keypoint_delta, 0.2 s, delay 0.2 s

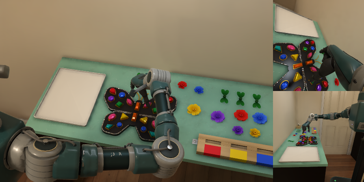R -29 1078 899, -1 100 4, -57 -3 82, 69, tips 14 -10 124, 15 103 125, 6 44 74, -10 40 66, -22 39 60. Base. Camera 1967, -3 76 65, 100 4 0

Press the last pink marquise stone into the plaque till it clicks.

R476455451501499495496499502t500499500i500502499m500500500r500500499l500500500 B500500500
